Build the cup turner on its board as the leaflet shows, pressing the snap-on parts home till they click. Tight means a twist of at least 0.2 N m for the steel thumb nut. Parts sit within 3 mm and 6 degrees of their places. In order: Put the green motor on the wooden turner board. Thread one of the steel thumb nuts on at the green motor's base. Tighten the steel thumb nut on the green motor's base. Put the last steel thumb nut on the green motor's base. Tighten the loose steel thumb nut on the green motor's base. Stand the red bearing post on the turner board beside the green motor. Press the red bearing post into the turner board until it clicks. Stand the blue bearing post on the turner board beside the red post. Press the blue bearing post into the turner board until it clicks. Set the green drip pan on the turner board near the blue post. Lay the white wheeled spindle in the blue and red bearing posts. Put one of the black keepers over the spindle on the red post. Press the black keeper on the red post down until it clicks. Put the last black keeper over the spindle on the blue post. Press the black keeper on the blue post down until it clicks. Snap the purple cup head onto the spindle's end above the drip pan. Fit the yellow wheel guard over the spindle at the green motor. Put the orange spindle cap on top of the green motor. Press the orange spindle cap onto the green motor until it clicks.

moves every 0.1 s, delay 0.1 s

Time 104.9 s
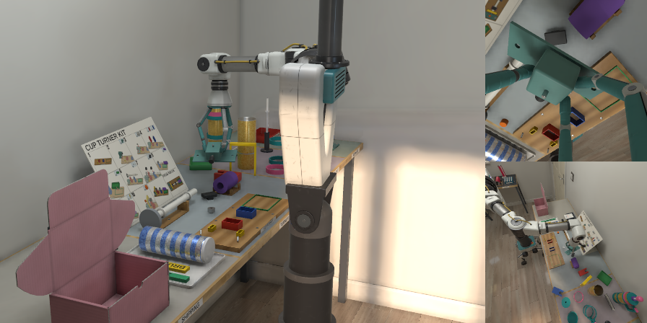C517 R476669838501599484599497487041t500449700i514507699m486507699e540585783

R499483456508464502500
R499488449508460500500
R498493445507459499500
R497498444507458498500
R497501444506458497500
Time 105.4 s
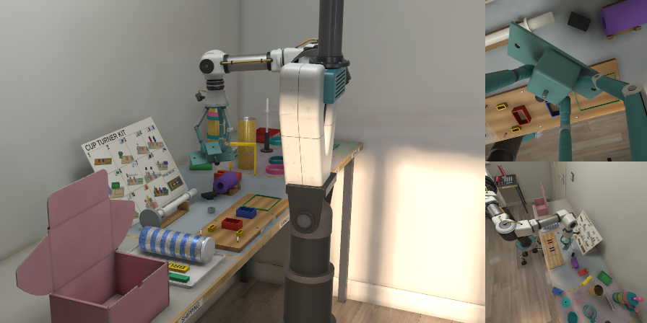C517 R476664821506600497593496537041t500449700i514507699m486507699e554581784

R498503444506458496500
R498504445506459495500
R497506445505459493500
R497508445505459492500
R497510445504459491500e488506501
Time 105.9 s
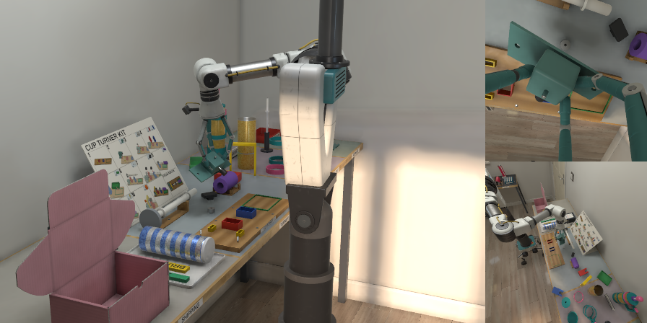C517 R475667800511599511556485581041t500449700i513507699m486506699e559581783

R498510446504459490500
R498511446503459489500
R498512446503460487500
R497514447503460486500e469515499
R497515447503461485500e465516498
